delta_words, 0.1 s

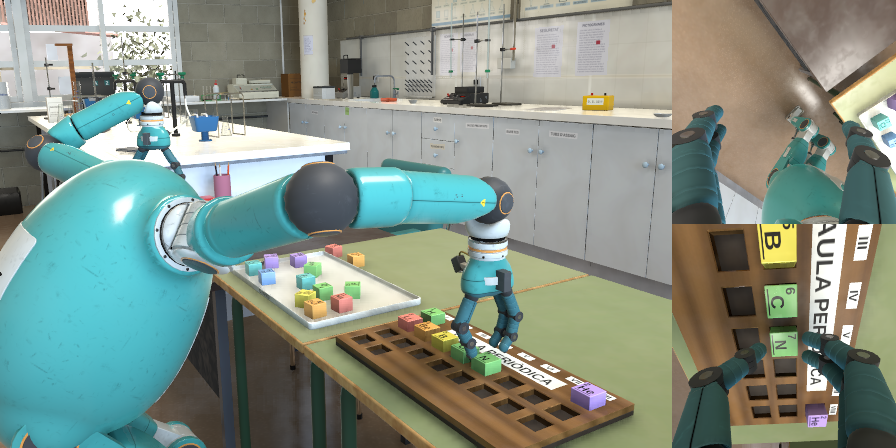R 228 429 960, 1 100 0, 87 -1 49, 39, tips 0 -28 146, 12 28 146, -12 28 146. L -480 273 1693, -1 100 0, 97 1 -25, 126, tips 0 75 145, 12 -74 147, -12 -74 147. Base. Camera 1251, -1 23 97, 100 2 0

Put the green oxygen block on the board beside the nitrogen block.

R left 12 up 16 away 18 ccw 4 open 5t500497500i500503500m500503500 L right 0
